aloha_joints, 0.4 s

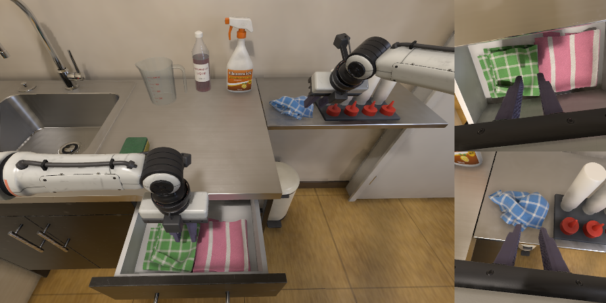R joints 97 37 -107 70 75 -49 -138, 729 -278 998, 61 0 -79, 0 -100 0, 35. L joints 74 33 -95 115 72 -84 -97, 364 104 848, 0 0 -100, 0 -100 0, 28. Torso joints 401. Base. Head 0 46. Camera 151 0 1371, 70 0 -72, 0 -100 0
[1.284, 0.585, -1.655, 2.001, 1.250, -1.457, -1.693, 0.22, 1.694, 0.650, -1.871, 1.223, 1.307, -0.857, -2.403, 0.27, 0.401, 0.000, 0.000, 0.000, 0.001, 0.801]

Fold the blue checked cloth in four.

[1.306, 0.589, -1.636, 2.014, 1.279, -1.481, -1.692, 0.22, 1.694, 0.651, -1.871, 1.223, 1.307, -0.857, -2.403, 0.27, 0.401, 0.000, 0.000, 0.000, 0.001, 0.799]
